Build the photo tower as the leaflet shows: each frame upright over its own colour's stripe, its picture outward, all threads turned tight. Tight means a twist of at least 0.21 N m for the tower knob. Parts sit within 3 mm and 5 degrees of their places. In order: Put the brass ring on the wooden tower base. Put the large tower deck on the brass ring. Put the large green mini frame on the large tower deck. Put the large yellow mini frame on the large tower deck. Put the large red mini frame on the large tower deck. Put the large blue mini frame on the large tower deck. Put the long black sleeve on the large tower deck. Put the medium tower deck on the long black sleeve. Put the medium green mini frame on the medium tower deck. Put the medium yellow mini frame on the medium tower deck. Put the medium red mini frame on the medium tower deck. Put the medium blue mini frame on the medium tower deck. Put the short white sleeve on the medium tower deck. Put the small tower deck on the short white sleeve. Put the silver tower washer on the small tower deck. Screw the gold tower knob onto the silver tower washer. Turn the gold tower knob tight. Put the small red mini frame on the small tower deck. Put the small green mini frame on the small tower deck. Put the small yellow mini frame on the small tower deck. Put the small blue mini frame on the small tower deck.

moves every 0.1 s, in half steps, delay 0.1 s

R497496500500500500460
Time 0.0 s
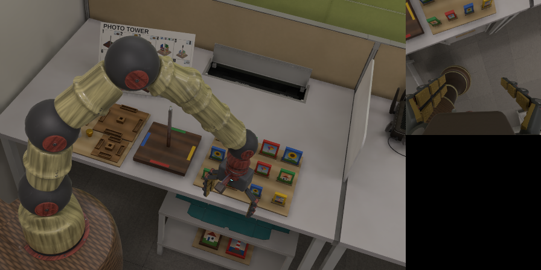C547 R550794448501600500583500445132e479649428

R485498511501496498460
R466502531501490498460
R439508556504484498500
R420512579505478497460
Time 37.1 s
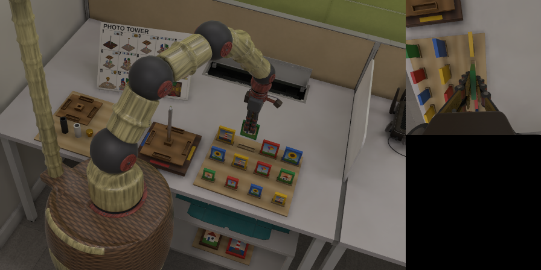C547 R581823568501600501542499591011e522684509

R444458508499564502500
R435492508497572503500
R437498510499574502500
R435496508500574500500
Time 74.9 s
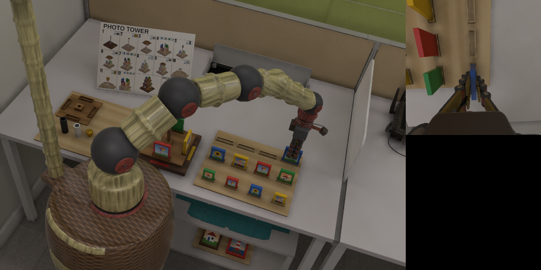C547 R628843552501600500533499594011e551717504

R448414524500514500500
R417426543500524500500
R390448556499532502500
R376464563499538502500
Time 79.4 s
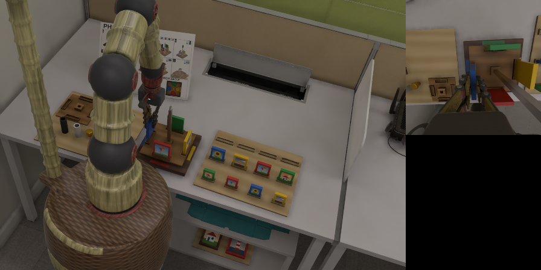C547 R482833567500600501595500470011e474674515

R501514498
R500514497
R500514497
R500512497
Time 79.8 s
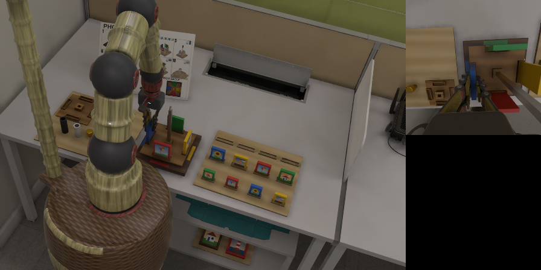C547 R482838567500600501595500470011e474676517

R500506497
hold
hold
hold
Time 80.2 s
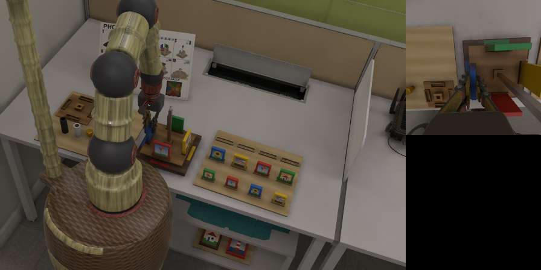C547 R482839567500600501595500470011e474677518

hold
hold
hold
hold
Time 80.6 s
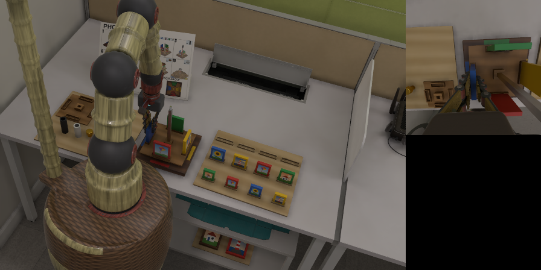C547 R482839567500600501595500470011e474677518

hold
hold
hold
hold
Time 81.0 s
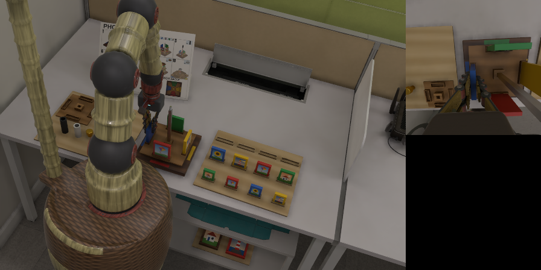C547 R482839567500600501595500470011e474677518

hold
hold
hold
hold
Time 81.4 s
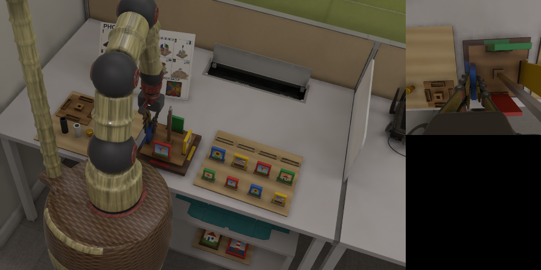C547 R482839567500600501595500470011e474677518

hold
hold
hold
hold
